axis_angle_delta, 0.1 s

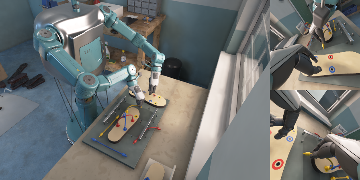R 511 -67 56, 0 -2 -100, 86 -51 1, 0, tips 15 42 126, 16 56 127, 6 45 63. L 527 64 74, -13 -7 -99, -50 86 0, 9, tips 15 -30 125, 16 -64 126, 7 -44 75. Base. Camera 806 -745 817, -33 68 -65, 89 46 3

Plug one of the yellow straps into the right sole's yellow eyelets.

right position: 0.8 -1.2 1.8; rotation: -0.82 0.27 0.50 8.3; thumb: 0.1 1.6 -0.5; index: 0.3 -1.7 -0.6; middle: 0.0 0.0 0.0
left position: 0.0 0.0 0.0; gripper: 0.9; thumb: 0.0 0.1 0.0; index: 0.0 0.0 0.0; middle: 0.0 0.0 0.0
